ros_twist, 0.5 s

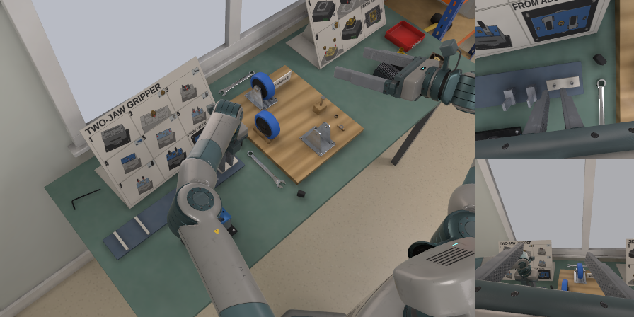R 499 -342 515, 94 17 -30, 10 -97 -24, 128. L 690 -122 54, 0 0 -100, 0 -100 0, 23. Base. Camera 173 350 1212, 37 -38 -85, -66 -75 4

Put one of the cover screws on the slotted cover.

right_twist: {linear: {x: 0.000, y: 0.000, z: 0.000}, angular: {x: 0.00, y: 0.00, z: 0.00}}
right_gripper: {position: 0.128}
left_twist: {linear: {x: 0.021, y: -0.002, z: -0.041}, angular: {x: 0.00, y: 0.00, z: 0.00}}
left_gripper: {position: 0.023}
cmd_vel: {linear: {x: 0.000, y: 0.000}, angular: {z: 0.000}}
